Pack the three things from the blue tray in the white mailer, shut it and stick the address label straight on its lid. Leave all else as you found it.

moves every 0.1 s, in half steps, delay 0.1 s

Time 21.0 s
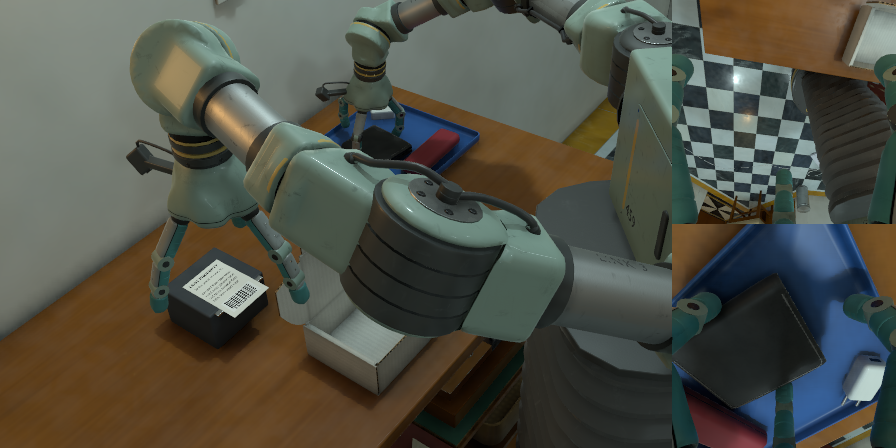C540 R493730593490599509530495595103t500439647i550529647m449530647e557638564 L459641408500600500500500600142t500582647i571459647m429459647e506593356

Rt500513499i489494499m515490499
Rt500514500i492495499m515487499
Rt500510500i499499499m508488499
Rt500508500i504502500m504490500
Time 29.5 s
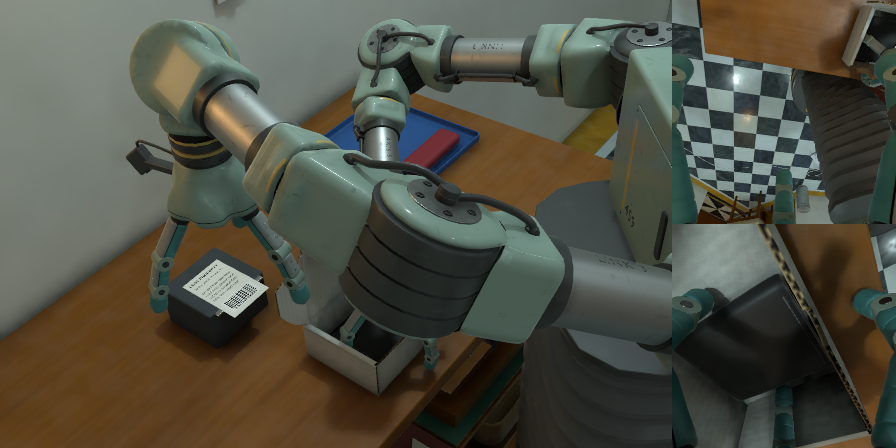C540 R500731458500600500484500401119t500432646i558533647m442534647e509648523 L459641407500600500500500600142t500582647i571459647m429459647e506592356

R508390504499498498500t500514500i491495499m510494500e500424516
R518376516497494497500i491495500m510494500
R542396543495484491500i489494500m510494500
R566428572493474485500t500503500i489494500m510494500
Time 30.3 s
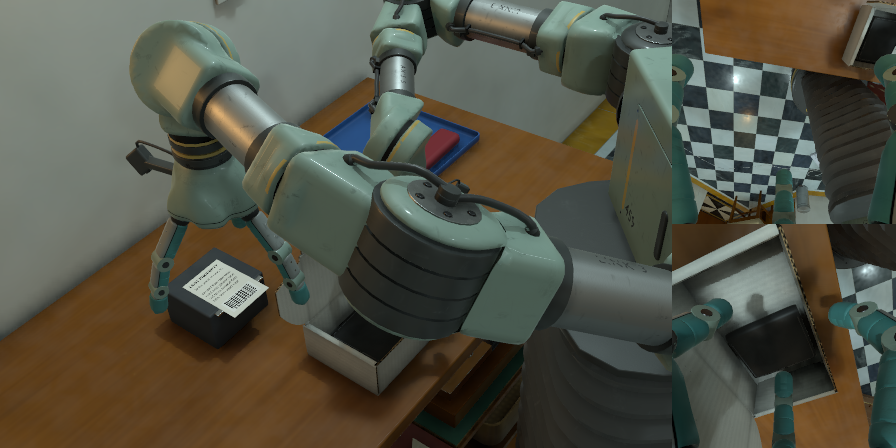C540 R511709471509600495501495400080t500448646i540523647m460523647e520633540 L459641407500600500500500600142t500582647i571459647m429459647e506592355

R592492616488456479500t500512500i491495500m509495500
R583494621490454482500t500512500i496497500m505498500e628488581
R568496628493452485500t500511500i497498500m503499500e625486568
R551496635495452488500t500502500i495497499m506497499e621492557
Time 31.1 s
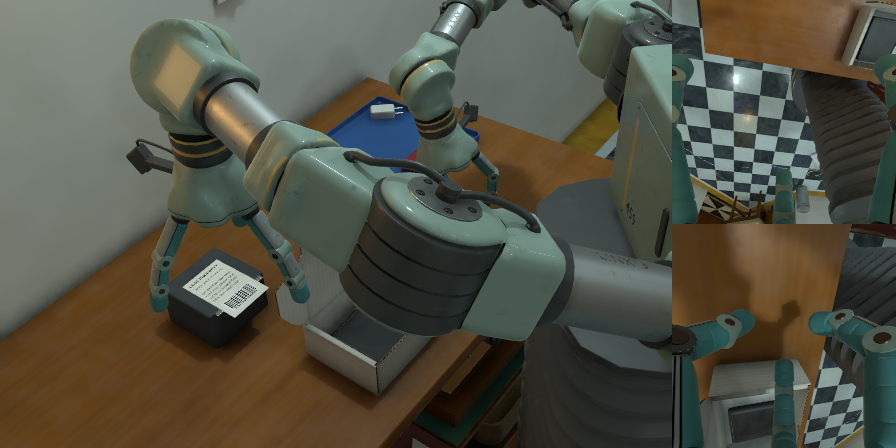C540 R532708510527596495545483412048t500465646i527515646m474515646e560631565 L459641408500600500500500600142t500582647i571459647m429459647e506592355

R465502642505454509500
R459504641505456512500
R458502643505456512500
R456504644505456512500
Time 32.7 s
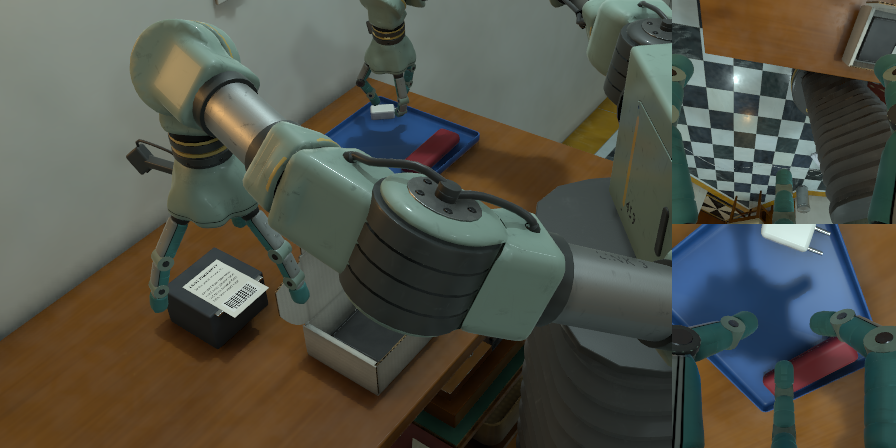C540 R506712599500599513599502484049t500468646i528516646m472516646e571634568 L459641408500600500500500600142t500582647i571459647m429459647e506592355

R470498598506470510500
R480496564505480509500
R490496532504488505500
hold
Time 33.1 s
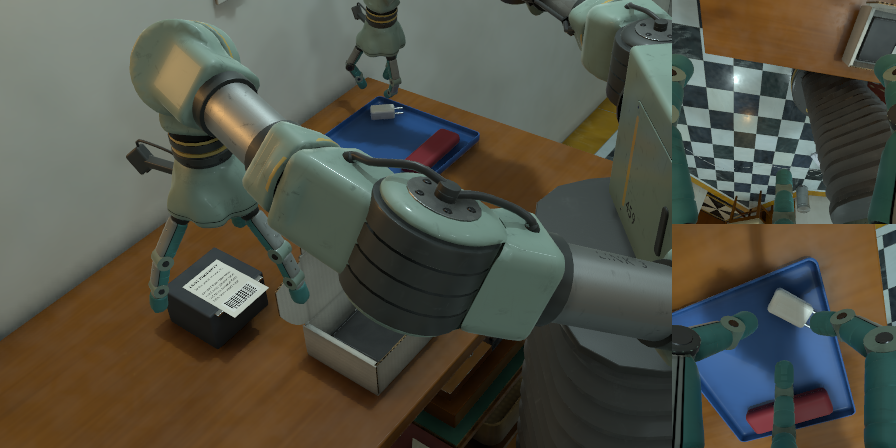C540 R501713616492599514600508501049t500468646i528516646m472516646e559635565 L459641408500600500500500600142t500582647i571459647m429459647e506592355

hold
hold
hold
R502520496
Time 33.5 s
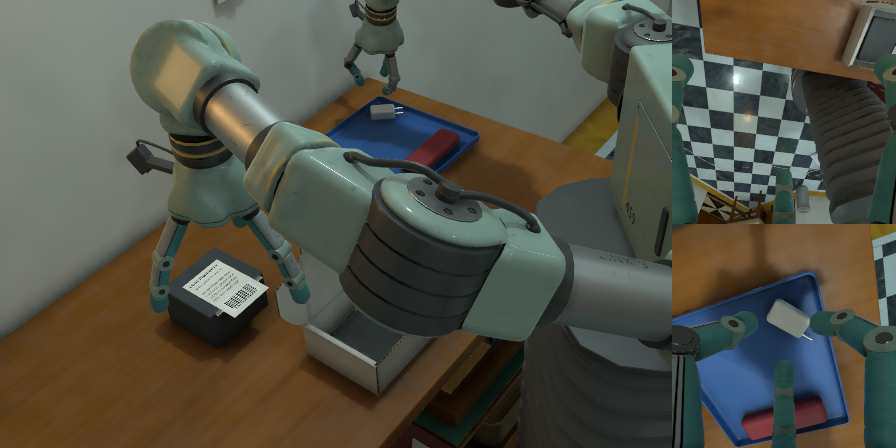C540 R500713618491599515600508503049t500468646i528516646m472516646e558636564 L459641408500600500500500600142t500582647i571459647m429459647e506592355

R500544494500502500500
R500560494
R500562494
R502554496
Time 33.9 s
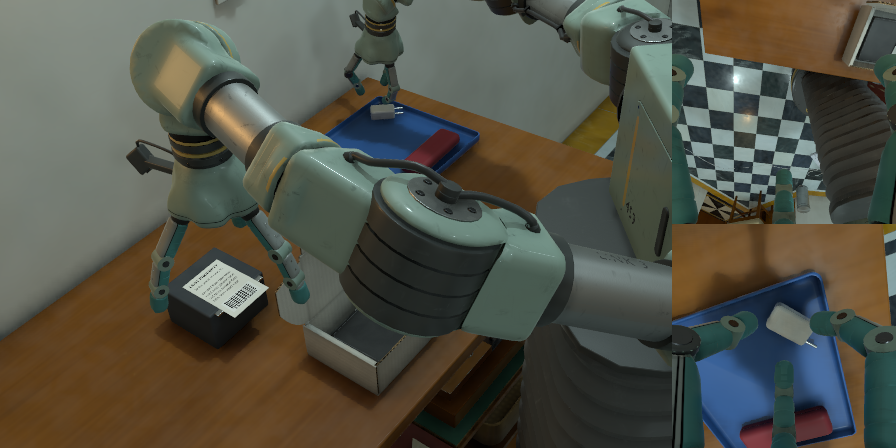C540 R500720618492599515600508503049t500468646i528516646m472516646e556639563 L459641408500600500500500600142t500582647i571459647m429459647e506592355

R503544495
R505536496
R503530495
R503522495
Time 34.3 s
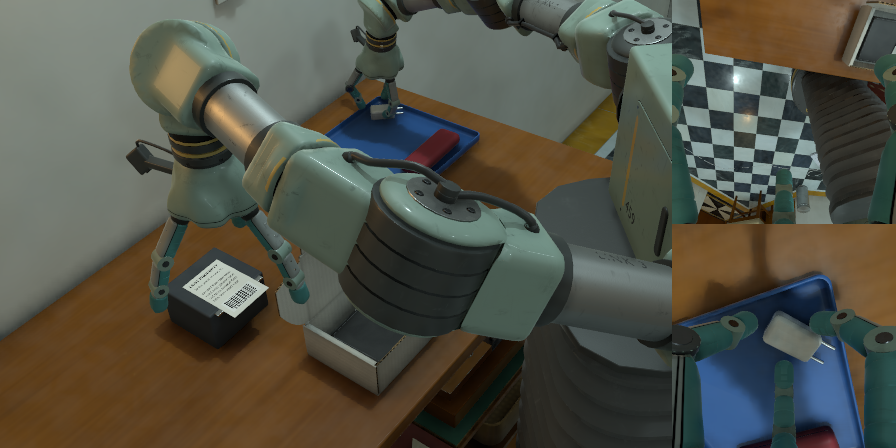C540 R500727618491599515600508502049t500468646i528516646m472516646e552644562 L459641408500600500500500600142t500582647i571459647m429459647e506592355

hold
hold
Rt500504500i497499500m503498500
Rt500511500i491495500m510494500
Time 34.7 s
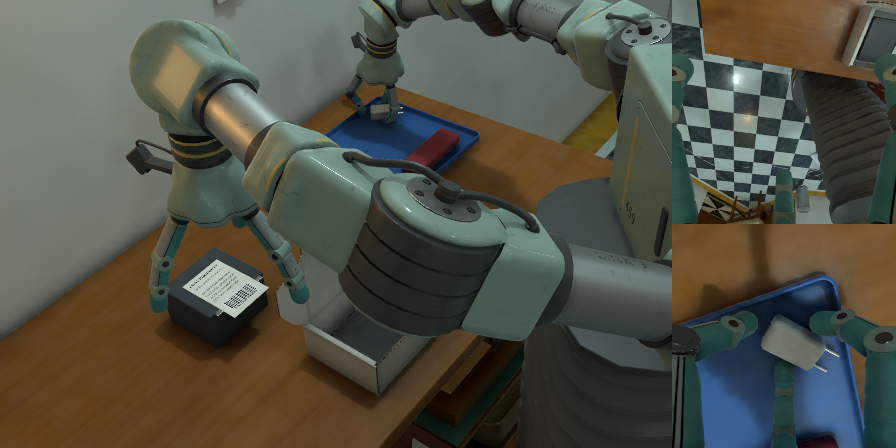C540 R500730618491599515600508502049t500468646i528516646m472516646e551646561 L459641408500600500500500600142t500582647i571459647m429459647e506592355

Rt500502500i499499500m501499500
Rt500504499i494496498m506496498
Rt500504500i496498500m504498500
Rt500504501i497498501m503498501
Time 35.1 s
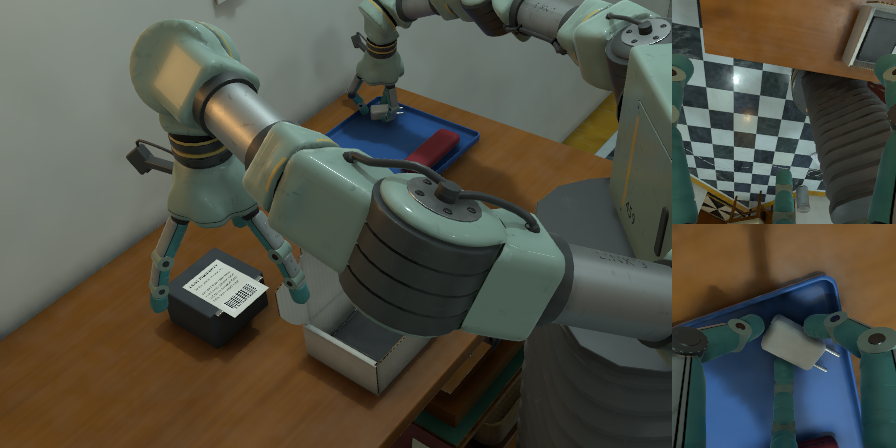C540 R500730618491599515600508502036t500474646i523513646m477513646e551646561 L459641408500600500500500600142t500582647i571459647m429459647e506592355

Rt500503501i502502501m498502501
Rt500501499i497499498m504498498
Rt500505497i491495496m509495496
Rt500509495i486492494m514492493
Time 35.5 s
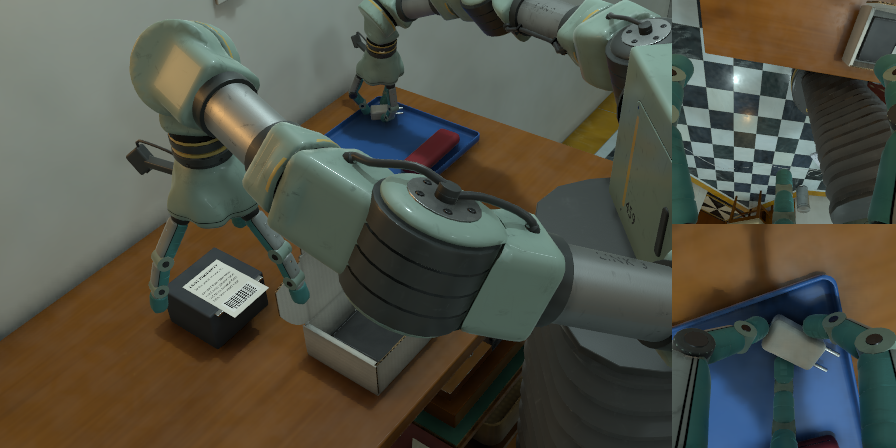C540 R500730618491599515600508502033t500477647i522513646m478512646e551646561 L459641408500600500500500600142t500582647i571459647m429459647e506592355

Rm513493494
Ri488494495
hold
hold
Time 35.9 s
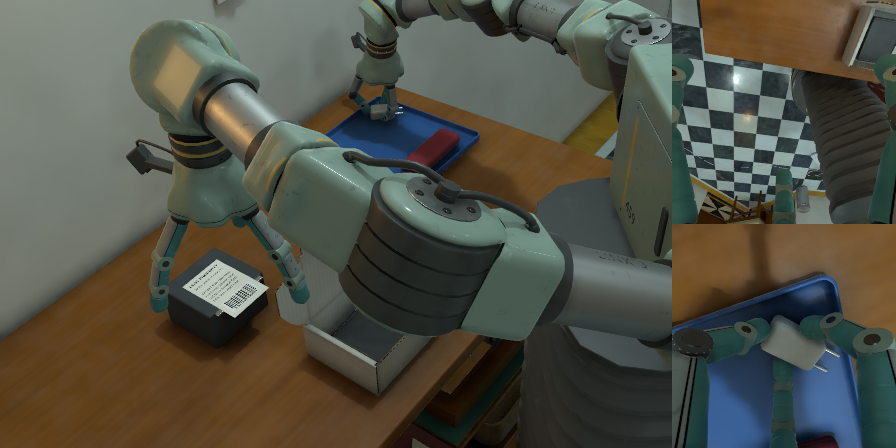C540 R500730618491599515600508502030t500478645i521511646m479511646e551646561 L459641408500600500500500600142t500582647i571459647m429459647e506592355

hold
hold
R505492493
hold
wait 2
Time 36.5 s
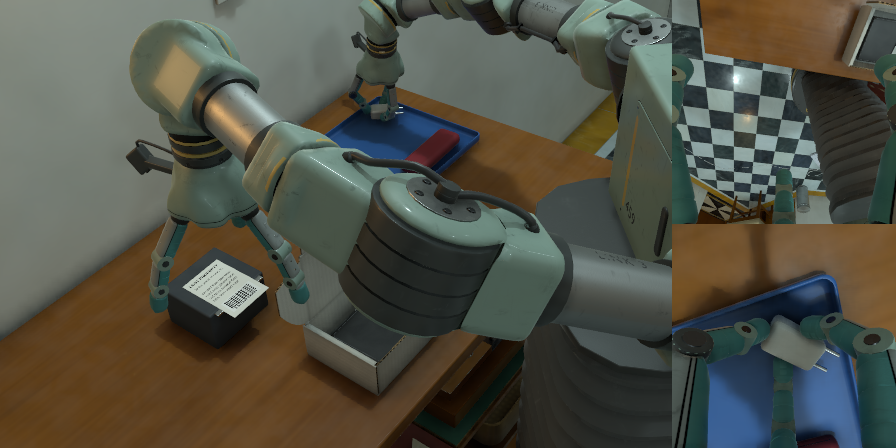C540 R500730617491599515600508502030t500479645i521511646m479511646e551646561 L459641408500600500500500600142t500582647i571459647m429459647e506592355

hold
R503462495 Lt500497500i498501500m502501500
R505428493 Lt500494502i492504503m508504503
R510392481500504500500 Lt500497500i497502500m503502500
R515380462500510500500 Lt500494502i492505503m508505503
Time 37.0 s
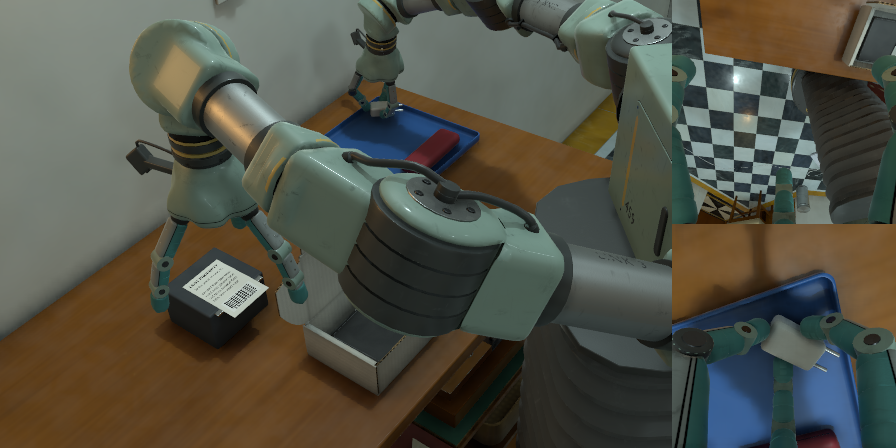C540 R500726617491599515600508502030t500479645i521511646m479511646e553643562 L459641408500600500500500600142t500579647i569460647m431460647e506592355

R525398430500518497500 Lt500484503i479512504m521512504
R533428402500526494500 Lt500498499i499501499m501501499
R541460377501532492500 Lt500501498i503498497m497498497
R543478365501536492500 Lt500505497i508496496m492496496
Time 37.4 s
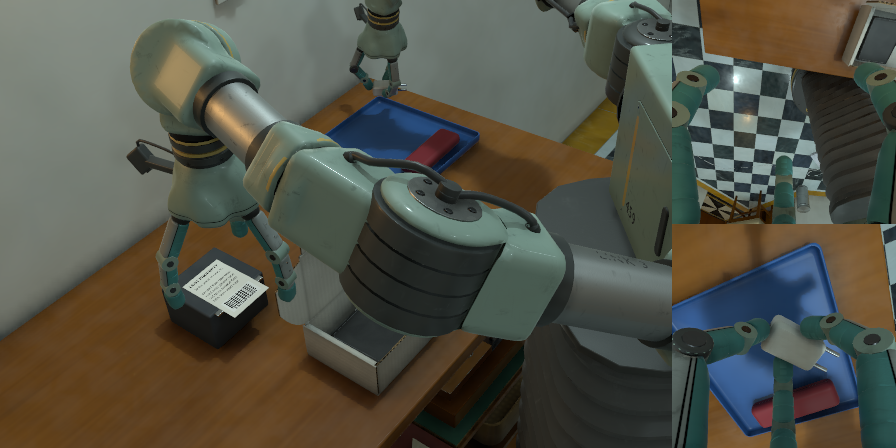C540 R503711609493599515600507495030t500479645i521511646m479511646e567634567 L459641408500600500500500600113t500567650i554469651m446469651e506592355

R544488356501538492500 Lt500499499i502499498m498499498
R547492354501540492500 Lt500495499i498501499m502501499
R548494352501540489500 Lt500495500i497502500m503502500
R550494351501540489500 Lt500494500i497502500m503502500
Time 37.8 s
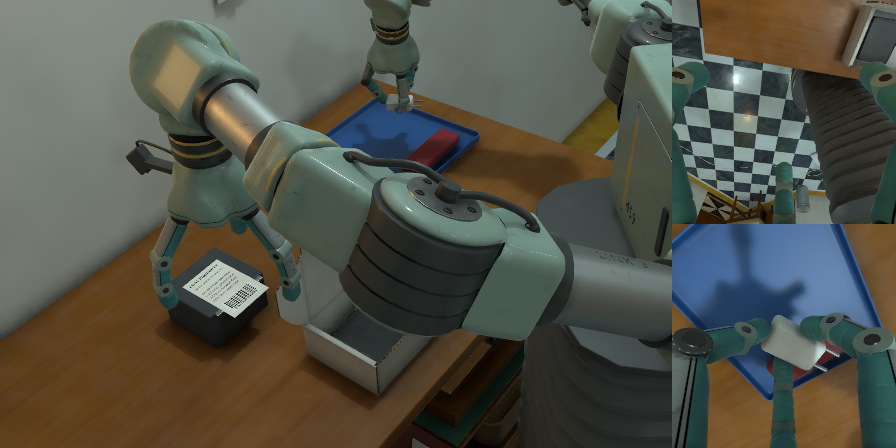C540 R509708588501599517597504476030t500479645i521511646m479511646e577634569 L459641408500600500500500600125t500570647i561465647m439465647e506592355

R548494352499538490500i488495495m512495495 Lt500497500i496502500m504502500
R547496351499538490500
R548496352499538490500 Lt500499500i496502500m504502500
R548496352499540490500 Lt500498500i496502500m504502500
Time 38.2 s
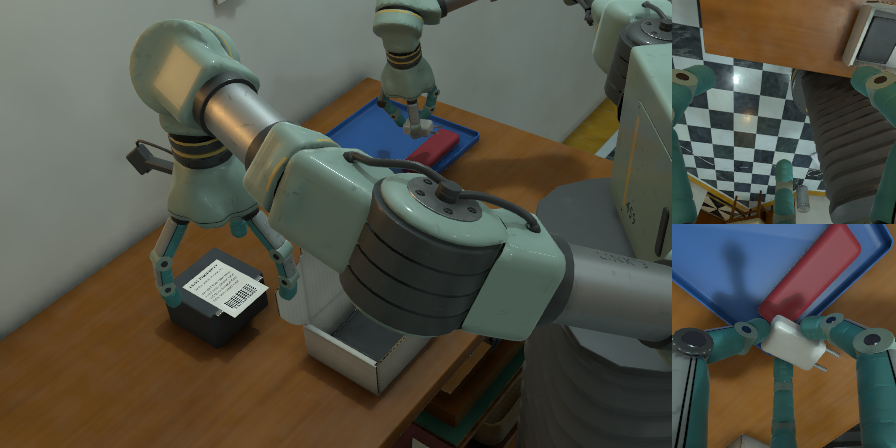C540 R516708566509598516590499456030t500479645i521512646m479511646e579634569 L459641408500600500500500600115t500565647i557467647m443467647e506592355

R547494354499540490500
R548496352498540488500e441490492 Lt500497500i496502500m504502500e498502507
R547494354499540490500 Lt500497500i496502500m504502500
R547494354501540489500 Lt500495500i496502500m504502500
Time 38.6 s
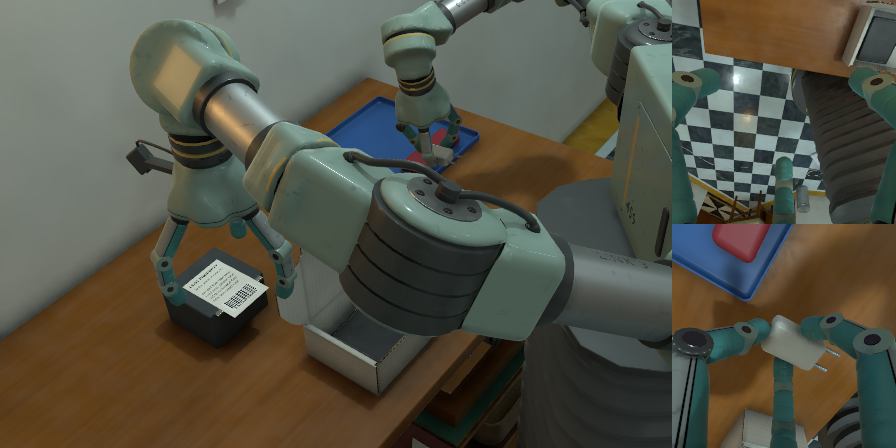C540 R523707543517598514579495439030t500479645i521512646m479511646e574634568 L459641408500600500500500600108t500563647i553469647m447469647e506592355

R544494353501540492500 Lt500497500i496502500m504502500
R540496352501540492500 Lt500497500i496502500m504502500
R523496350502540496500 Lt500497500
R505498350502538499500 Lt500497500
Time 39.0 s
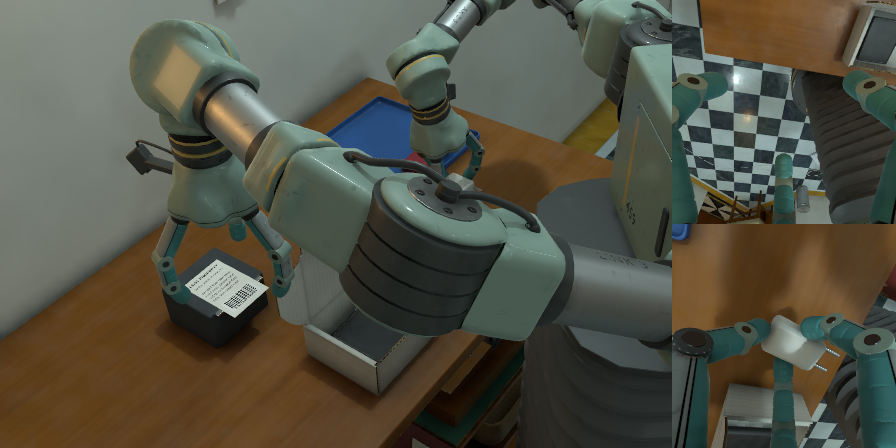C540 R530707521524597510564492424030t500479645i521512646m479511646e561633566 L459641408500600500500500600098t500559647i549472647m451472647e506592355

R476500356504536505500 Li499501500m501501500
R448500363506532510500 Lt500493500i489507499m511507499
R423502377510528518500e359512407 Lt500499500i500501500m500501500
R403502391511524522500e371504402 Lt500499500i502499500m498499500
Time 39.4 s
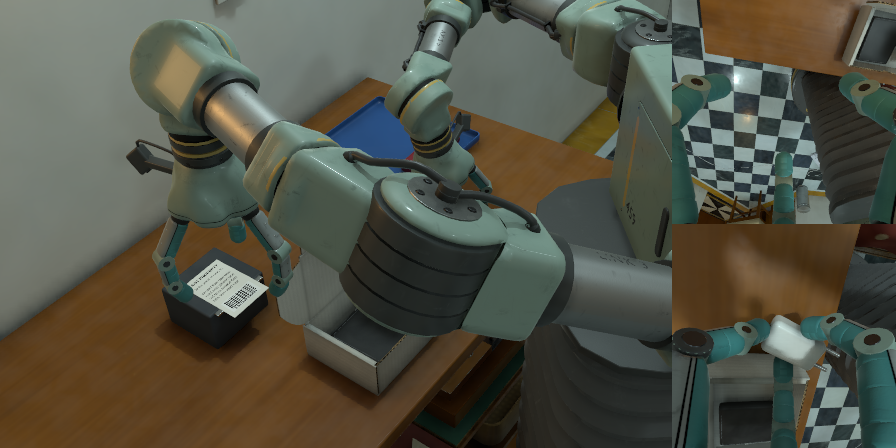C540 R528707499524597508548495413030t500479645i521512646m479511646e541635557 L459641408500600500500500600091t500555647i545474647m455474647e506592355

R398502406511520522500
R403502419511516522500
R428500443
R460500465503506510500
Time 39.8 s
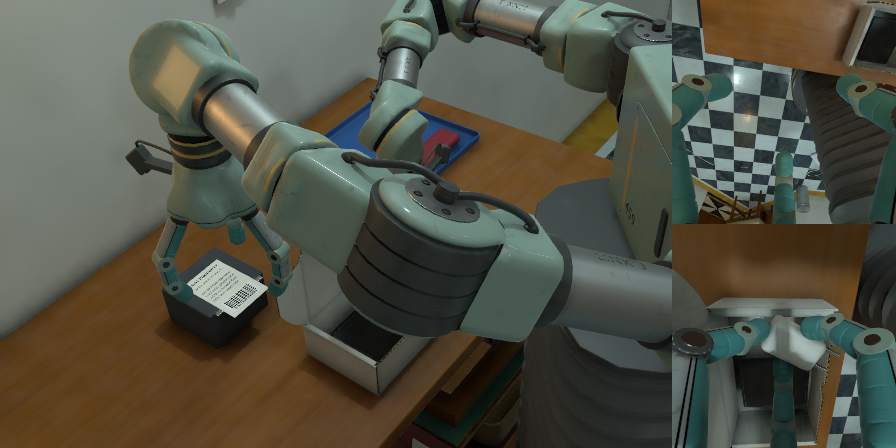C540 R512708484515598512538505408030t500479645i521512646m479511646e522635543 L459641407500600500500500600092t500554647i547473647m453473647e506592355

hold
hold
hold
hold
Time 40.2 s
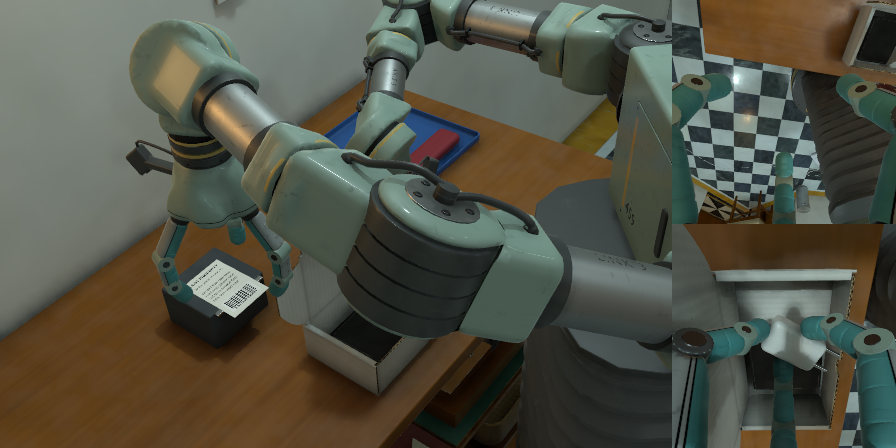C540 R507708480511598513535508407030t500479645i521512646m479511646e518635538 L459641408500600500500500600092t500554647i547473647m453473647e506592355

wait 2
R502498499 L505498496
R501498502 L506496495
hold
R501498502
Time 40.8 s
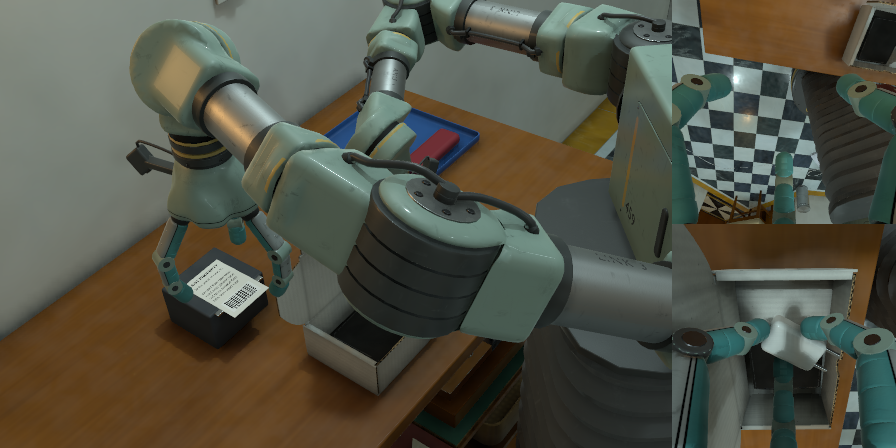C540 R506709480511599513535508407030t500479645i521512646m479511646e518636538 L459641407500600500500500600092t500554647i547473647m453473647e506592355

hold
R502498499
hold
Rt500508497m513496495
R503504500503500503500
R505524506510500512500
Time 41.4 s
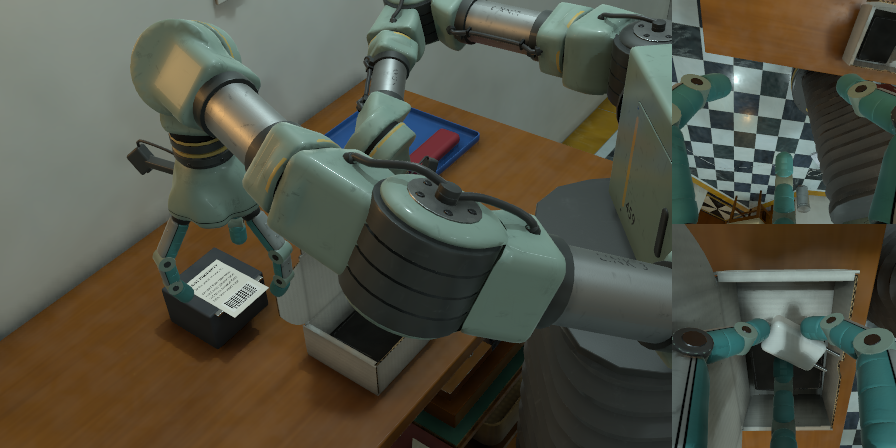C540 R506709480511599513535508407030t500479645i521512646m479511646e518636539 L459641407500600500500500600092t500554647i547473647m453473647e506592355

R509548511514500517500
R508572509513500515500
R507582505
R503578500
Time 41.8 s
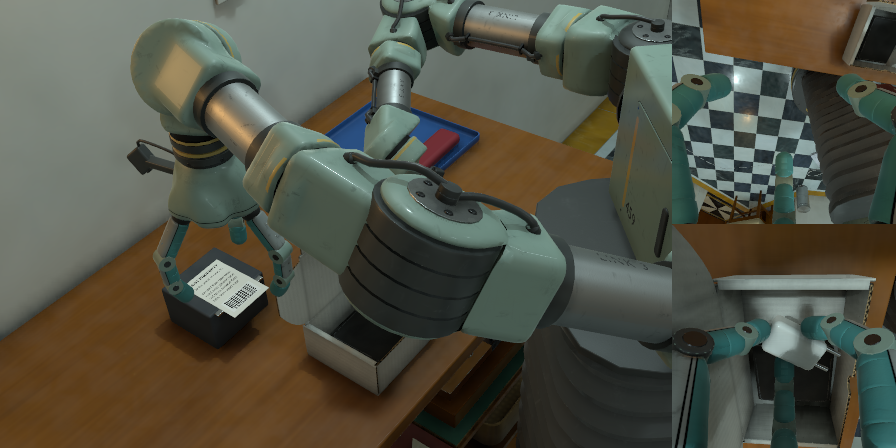C540 R507715482505598518534515407030t500479645i521512646m480512646e517638537 L459641407500600500500500600092t500554647i547473647m453473647e506592355

R502564499
R502550499
R504536499t500505498i492497497m508496497
R503522497t500501499i498499499m502499499
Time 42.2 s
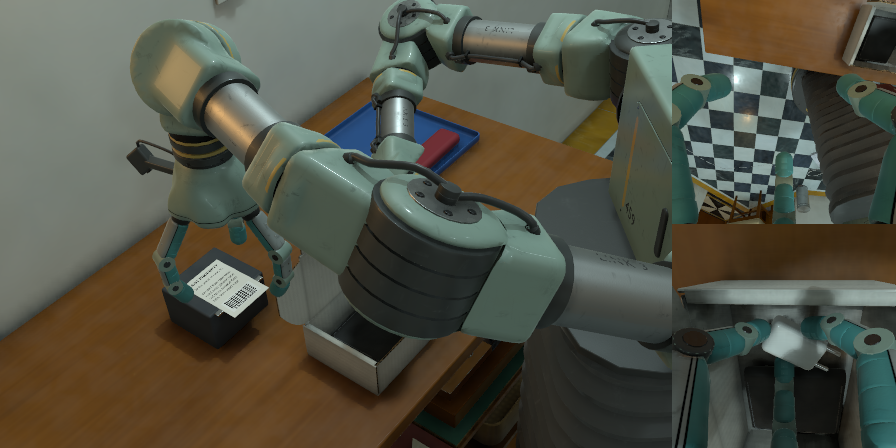C540 R507726482504598520534517408030t500479645i521512646m480512646e517646536 L459641407500600500500500600092t500554647i547473647m453473647e506592355

Rt500499500i501500500m499501500
R502502499t500497500i502501500m498501500
Rt500496500i503502500m497502500
hold
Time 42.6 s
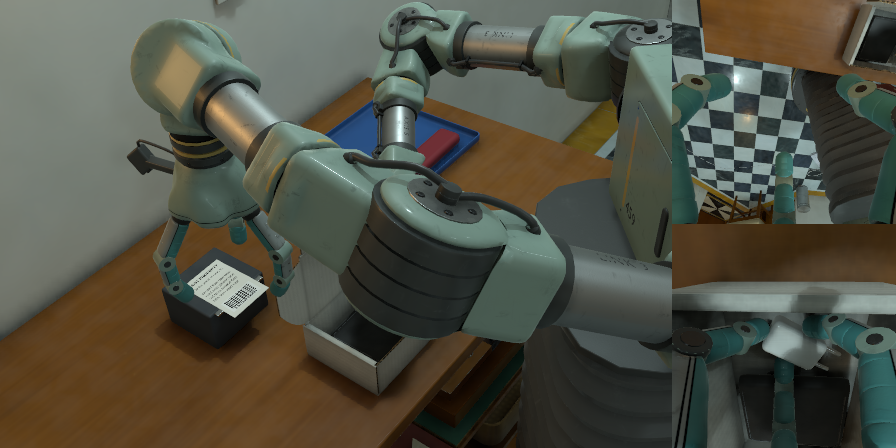C540 R507729482503598519534517408033t500478645i523513646m478513646e517648535 L459641407500600500500500600092t500554647i547473647m453473647e506592355

Rt500497500
Rt500496501m498501500
Ri501501500
hold
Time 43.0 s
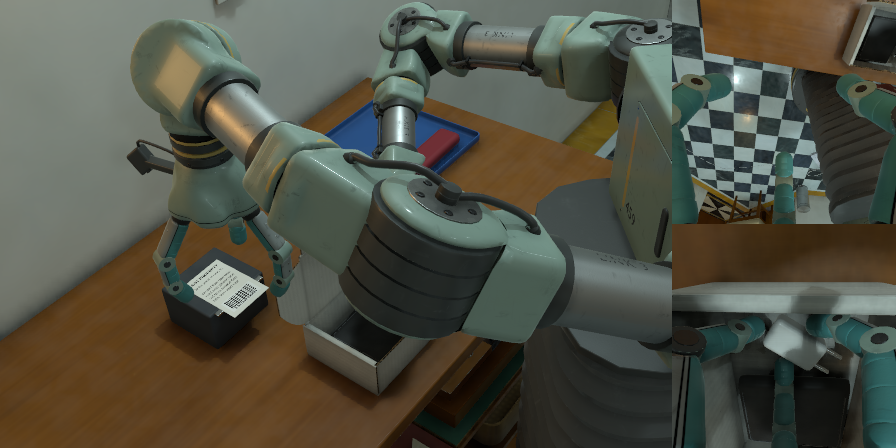C540 R507729482503598519534517408040t500473645i525514646m476514646e517648535 L459641407500600500500500600092t500554647i547473647m453473647e506592355

hold
hold
R502466499 Lt500499500i499501500m501501500
R503432497 Lt500494500i492505500m508505500
R507396499500498500500t500499500e498432510 Lt500497500i497501500m503501500
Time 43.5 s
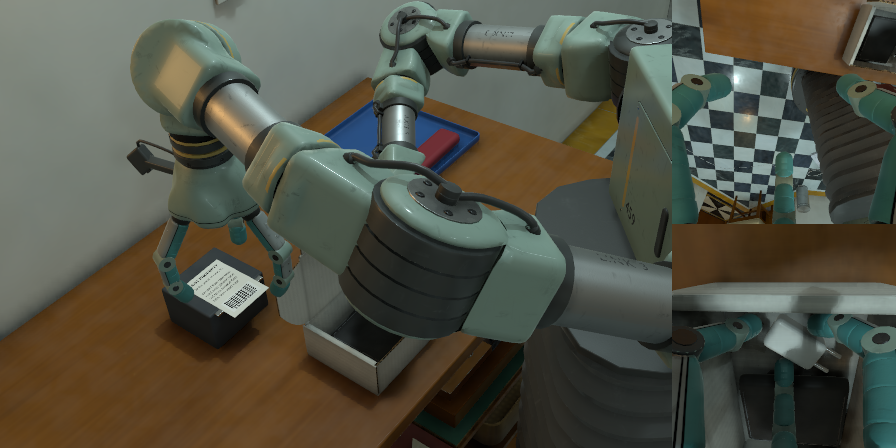C540 R507728482503598519534517408043t500471646i526515646m475515646e517648536 L459641407500600500500500600092t500554647i547473647m453473647e506592355

R518380503499496496500t500494501i504502501m496502501 Lt500493499i492505499m508505499
R546394514494494484500t500486501i512506501m488507501 Lt500483498i480511496m520511496
R576420528487490472500t500481500i516509500m484509500 Lt500495500i496502500m504502500
R598452545482486463500i513508500 Lt500496500i496502500m504502500
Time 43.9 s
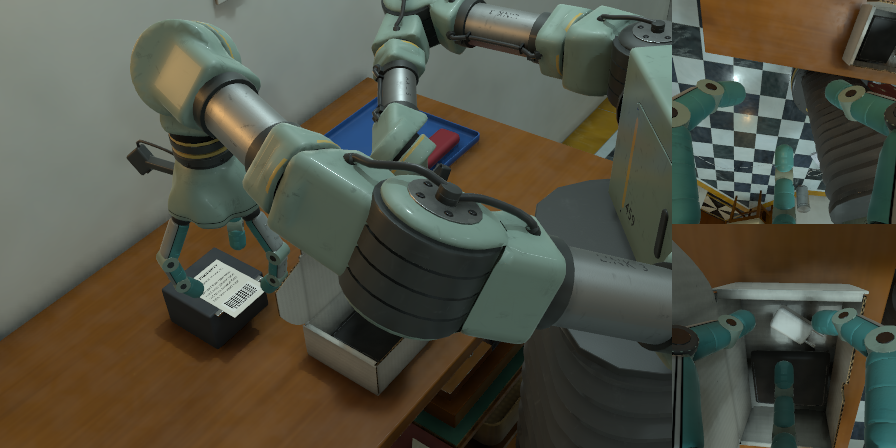C540 R510711483506598518536515408058t500462647i532518647m468518647e518637538 L459641407500600500500500600062t500541646i533481645m467481645e506592355

R608474563479482460500 Lt500503501i505497502m495497502
R598488585482478466500
R579496603482478476500 Lt500498501i500500501m500500501
R555500621487478487500 Lt500496500i495503499m505503499
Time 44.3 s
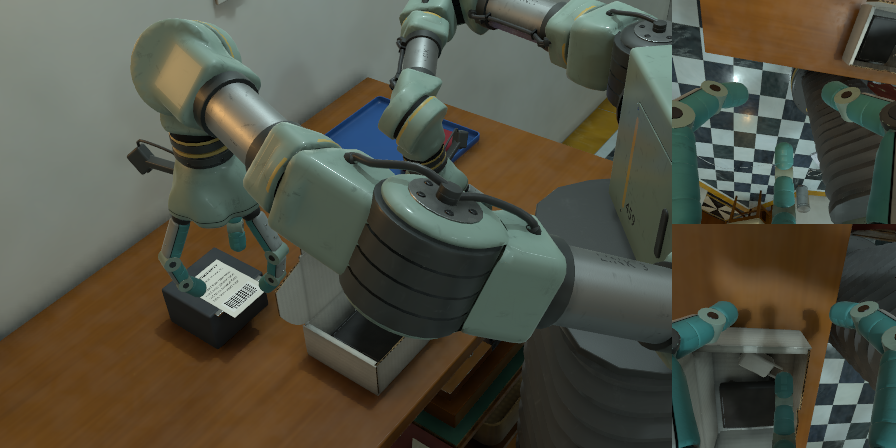C540 R526707493524597510546497411081t500451646i542524647m458524646e531635550 L459641407500600500500500600067t500542646i535480647m465480647e506592355

R534502631489478496500 Lt500497500i497502500m503502500
R515504636491478505500 Lt500495499i494503499m506503499
R505506640493480511500 Lt500489497i487508496m513508496
R498508640493480514500 Lt500498500i498501500m502501500
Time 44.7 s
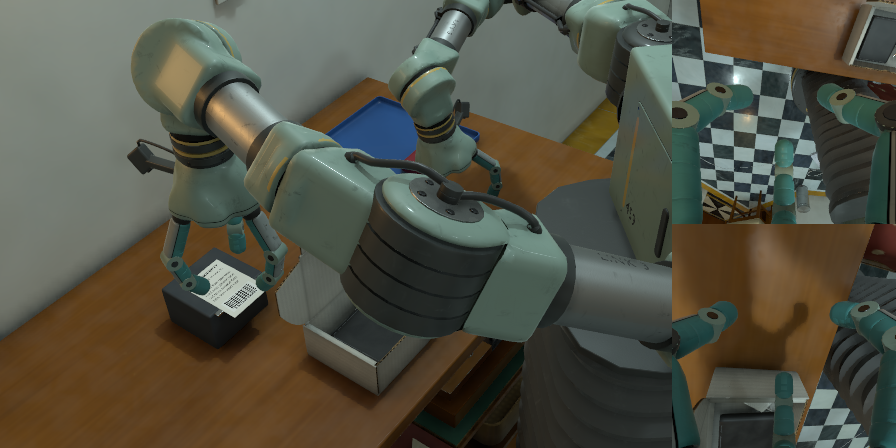C540 R531708513525597506556490418081t500451646i542525647m458524646e554634563 L459641407500600500500500600056t500537646i531482646m469482646e506592355

R495510640494480515500 Lt500492498i490506497m510506497
R493508641494480515500 Lt500503502i505497502m495497502
R493508641496480517500
R493508641496482517500
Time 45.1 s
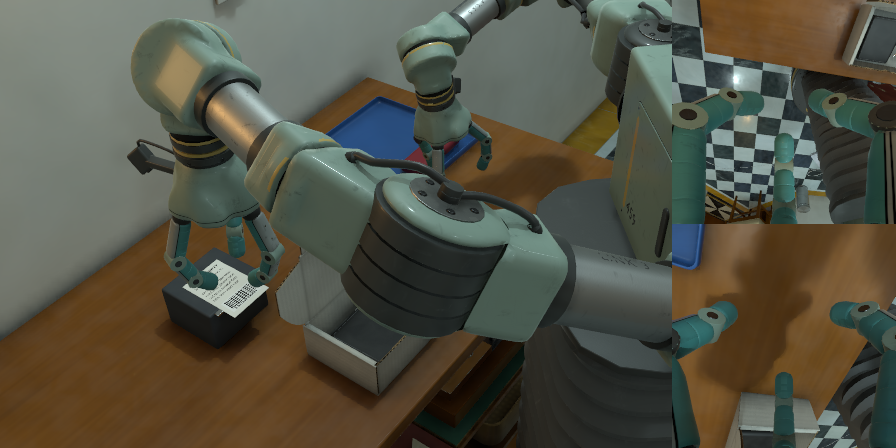C540 R530710535517598504565492424081t500451646i542525647m458524646e576635568 L459641407500600500500500600043t500532646i525486645m475486645e506592355

R493508641496482517500 Lt500501500
R492508640496482517500e561508498
R492508640496480517500e547508497
R494508639496480517500e534510497
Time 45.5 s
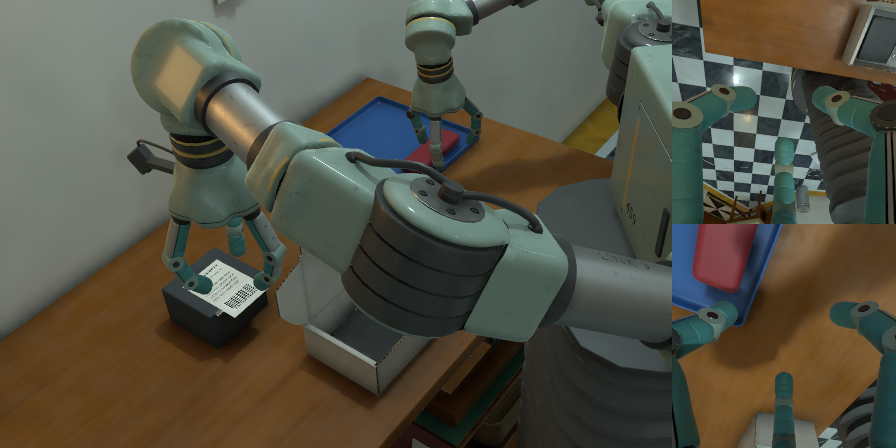C540 R528711557508600502572495431081t500451646i542525647m458524646e589635569 L459641407500600500500500600052t500534646i529483646m471483646e506592355

R493506629496482517500e520506499
R496504595e507504499
hold
hold
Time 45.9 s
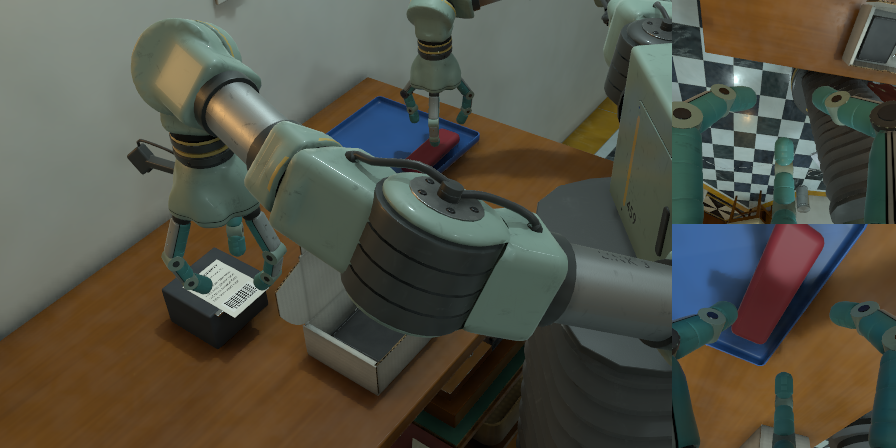C540 R526713575501600499578499438081t500451646i542525647m458524646e595637569 L459641407500600500500500600052t500534646i529483646m471483646e506592355

R501496504
hold
hold
hold
hold
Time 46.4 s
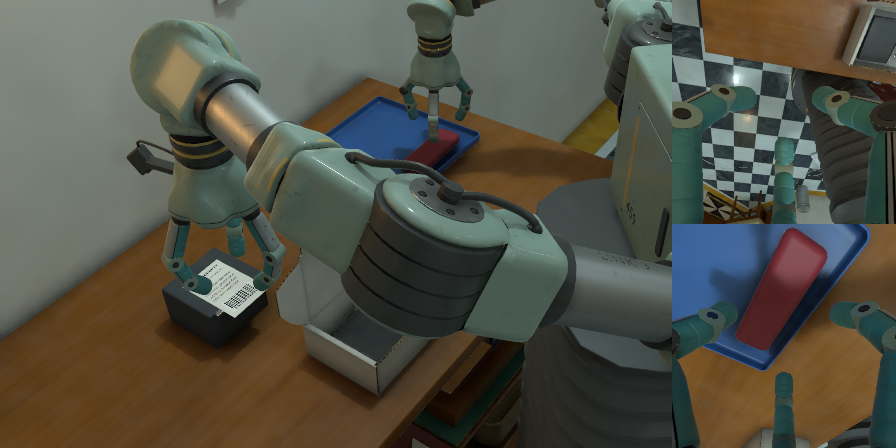C540 R526713577500600500578500438081t500451646i542525647m458524646e595637569 L459641407500600500500500600052t500534646i529483646m471483646e506592355

R503496497
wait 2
R503526497 Lt500499500i498501500m502501500
R502554499 Lt500495499i494504498m506504498
R503572500 L504498499t500496500i497502500m503502500
R501570502 Li497502499m503502499
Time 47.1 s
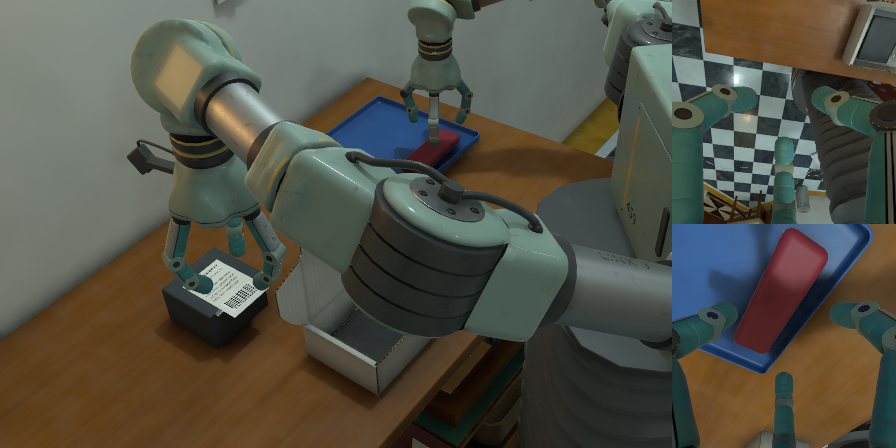C540 R526716577500600500578500438082t500451646i542525647m458524646e594637569 L459641407500600500500500600048t500533646i528484646m472484646e506592355

R502560499 Lt500499501i499500501m501500501
R503548497 Lt500499500i498501500m502501500
R503530497 Lt500494498i493504498m507504498
Lt500499500i499500500m501500500
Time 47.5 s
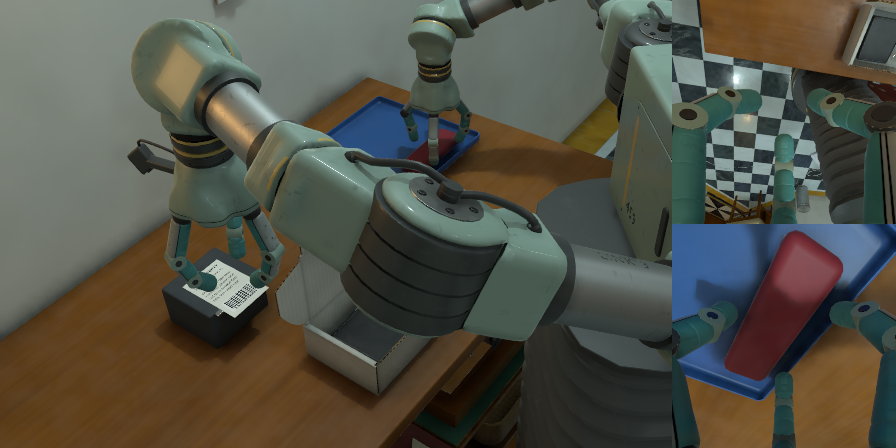C540 R526727577500600500578500438082t500451646i542525647m458524646e590637569 L459641407500600500500500600042t500530647i525486646m475486646e506592355

Lt500495499i495503499m505503499
Lt500500501i500500502m500500502
Li499500500m501500500
Lt500496499i495503498m505503498
Lt500499500i499501500m501501500
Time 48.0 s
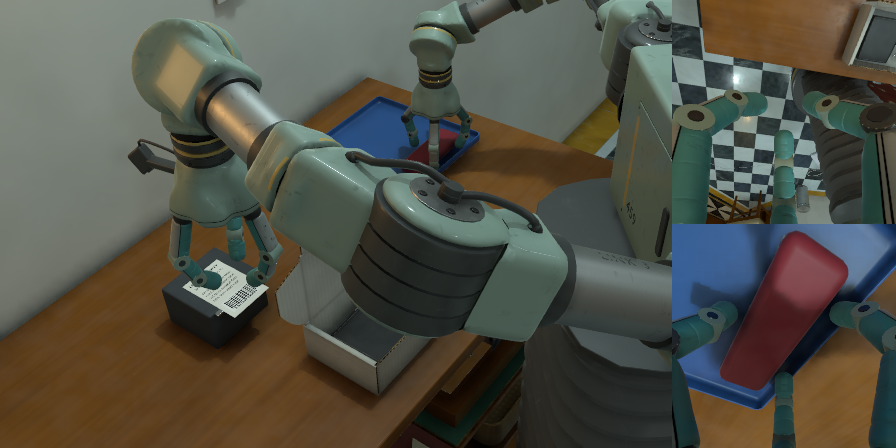C540 R526729577500600500578500438081t500451646i542525647m458524646e589637569 L460641407500600500500500600034t500526646i521488646m479488646e506592355

Lt500496499i495503499m505503499
R502500499 Lt500502501i503498502m497498502
R500504500 Lt500501501
R498506501
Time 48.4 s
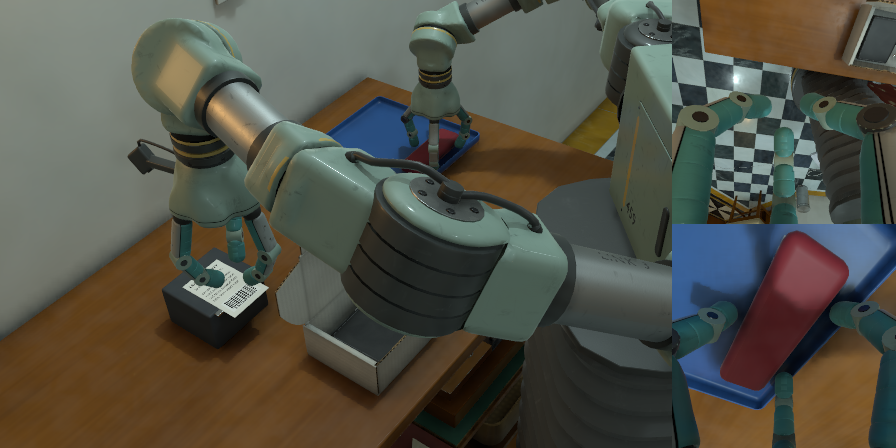C540 R526729577500600500578500438081t500451646i542525647m458524646e589637569 L459641407500600500500500600028t500524646i518489646m482489646e506592355

R496504501 Li502499501m498499501
hold
hold
hold
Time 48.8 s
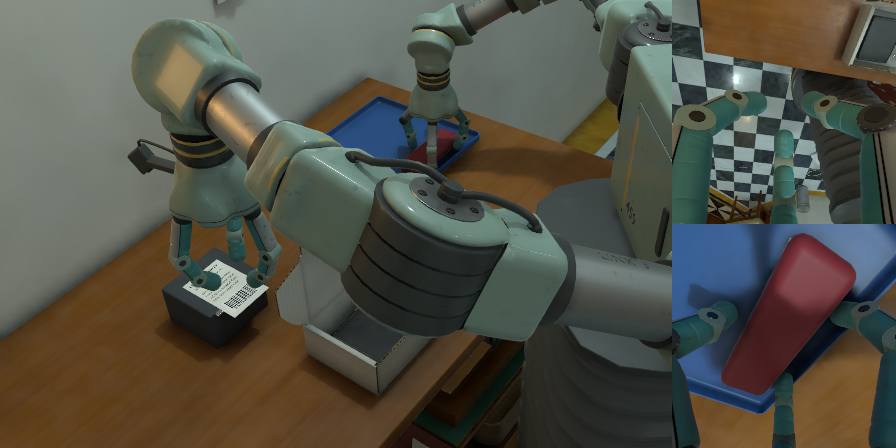C540 R525730578500600500578500438081t500451646i542525647m458524646e587637569 L459641407500600500500500600033t500525647i521488647m479488647e506592355

Rt500504500i497498500m504498500
Rt500511500i491495500
Ri495497500m504497500
R502498499t500505500i496497500m504497500
Rt500499500i500499500m504497500
